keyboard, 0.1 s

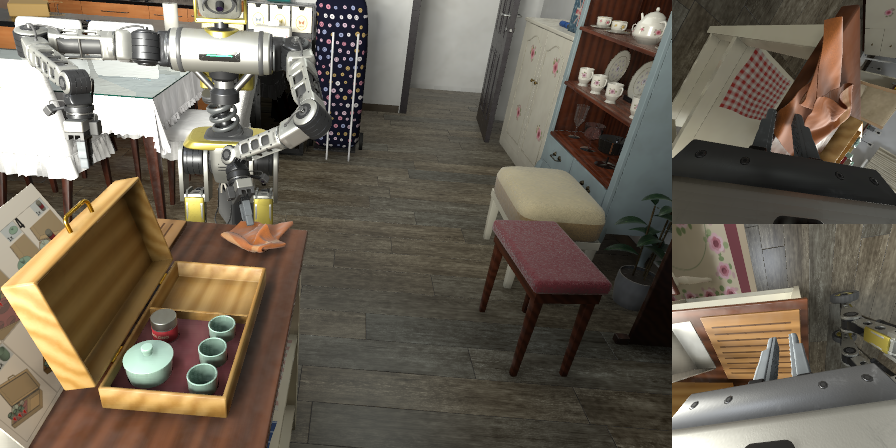R -633 544 1250, 0 99 -10, -7 10 99, 16. L -212 721 1283, 28 75 -60, 31 -66 -68, 24. Base. Camera 726, 3 48 87, 100 -6 0

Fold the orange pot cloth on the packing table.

L> r3 x10
